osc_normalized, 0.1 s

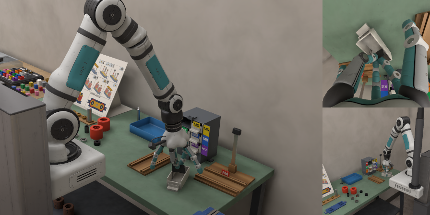R 483 -138 70, 12 -11 -99, 92 40 7, 0, tips 0 -7 146, 90 -29 145, 6 6 147, -6 7 147, -93 -30 144. Base. Camera -561 -976 852, 69 62 -38, 68 -73 4

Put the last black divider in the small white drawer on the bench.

[-0.003, 0.004, -0.003, 0.022, 0.004, 0.000, 1.00, 0.000, 0.000, 0.000, 0.000, 0.000, 0.000, 0.000, 0.000, 0.000, 0.000, 0.000, 0.000, 0.008, 0.004, 0.002, 0.000, 0.000, 0.000]
